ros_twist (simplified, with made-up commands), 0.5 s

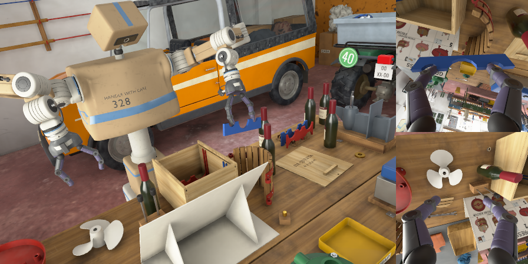R 373 -299 291, 6 21 -98, 15 97 21, 86, tips 0 -51 146, 0 51 147. L 488 254 324, 45 -15 -88, -16 96 -24, 96, tips 0 56 146, 0 -56 147. Base. Camera 1227 -341 730, -80 44 -42, 53 84 -14

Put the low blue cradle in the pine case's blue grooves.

right_twist: {linear: {x: 0.000, y: -0.002, z: -0.001}, angular: {x: 0.00, y: 0.00, z: 0.00}}
right_gripper: {position: 0.086}
right_thumb: {thumb_x: 0.000, thumb_y: 0.000, thumb_z: 0.000}
right_index: {index_x: 0.000, index_y: 0.000, index_z: 0.000}
left_twist: {linear: {x: -0.050, y: -0.259, z: -0.071}, angular: {x: 0.25, y: 0.28, z: 0.02}}
left_gripper: {position: 0.081}
left_thumb: {thumb_x: 0.000, thumb_y: 0.000, thumb_z: 0.000}
left_index: {index_x: 0.000, index_y: 0.000, index_z: 0.000}
cmd_vel: {linear: {x: 0.000, y: 0.000}, angular: {z: 0.000}}
